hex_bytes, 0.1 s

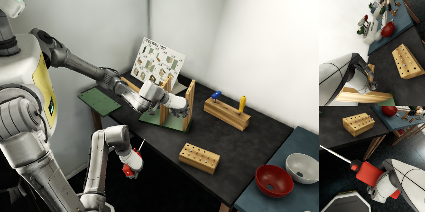R -132 909 705, -36 92 16, 87 39 -30, 0, tips 17 41 129, 24 58 132, 6 49 131, -11 57 130. L 107 771 922, 19 91 38, -98 14 16, 4, tips 16 -36 134, 17 -63 134, 7 -47 80, -11 -43 71. Base. Camera 1736, 0 61 79, 100 0 0

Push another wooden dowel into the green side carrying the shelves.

800800800800800800FFF8008008008008008008008008008008008008E47A687D7AF8C47ABFBA7FE83B8197E87B681F800800800800800800800800800
